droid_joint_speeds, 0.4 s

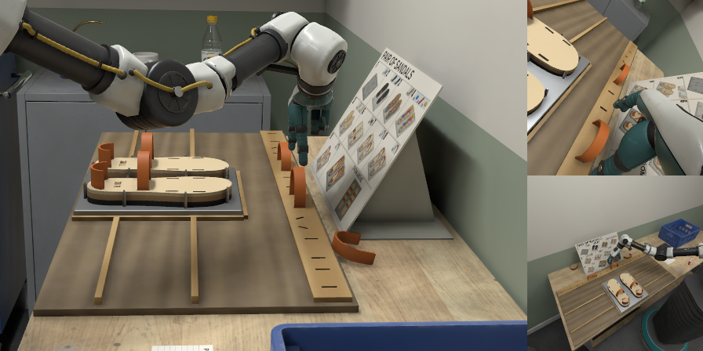R joints 51 25 55 41 -81 -43, 626 -401 116, 0 -1 -100, 87 50 -1, 96, tips 15 -10 124, 23 101 126, 6 103 125, -10 40 66, -22 39 59. Torso joints 444. Base. Camera -787 -993 525, 87 41 -29, 43 -90 3

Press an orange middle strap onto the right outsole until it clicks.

[-0.01, -0.01, -0.04, 0.00, 0.04, -0.03, 0.09, 0.000, 0.011, 0.003, 0.000, 0.000, 0.000, -0.001, -0.007, 0.001, -0.002, 0.000, 0.000, 0.000, 0.000, 0.000, 0.000, 0.000, 0.000, 0.000]
